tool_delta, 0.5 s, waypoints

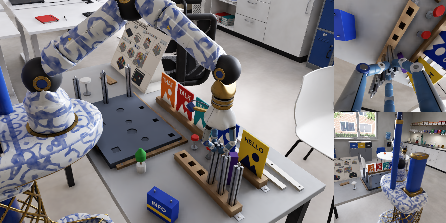R 156 567 697, 1 100 0, 85 -1 52, 11, tips 0 -10 143, 13 5 145, -15 4 144. Base. Camera 735, 1 54 84, 100 -2 0

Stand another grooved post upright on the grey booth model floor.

R547502448501499500497t500513493i471490480m530493481
